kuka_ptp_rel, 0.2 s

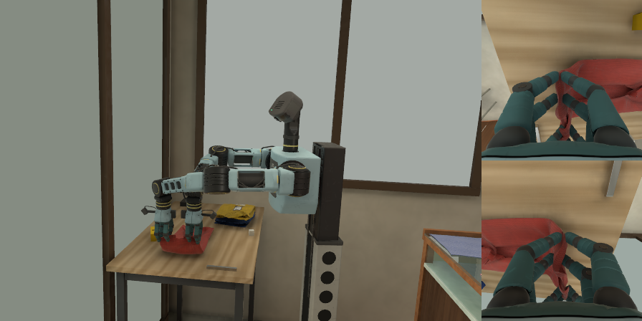R joints 93 2 -107 81 95 -79 -3, 436 42 882, -1 -9 -100, 16 98 -9, 1, tips 18 -6 131, 19 11 130, -19 0 129, -19 -17 130. L joints 91 8 -109 59 -75 71 -51, 559 26 880, -2 -9 -100, -15 -98 9, 0, tips 18 6 132, 19 -10 132, -19 -11 127, -19 7 126. Torso joints 692. Base. Camera 344 1494 1450, -6 -99 -16, -100 5 4

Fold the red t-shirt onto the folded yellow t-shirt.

R: PTP_REL {A1 1.60, A2 4.95, A3 0.73, A4 5.55, A5 0.15, A6 -0.42, A7 0.42}
R: GRIP(0.0)
L: PTP_REL {A1 0.81, A2 -3.46, A3 0.80, A4 -2.61, A5 0.57, A6 1.98, A7 0.94}
L: GRIP(0.2)
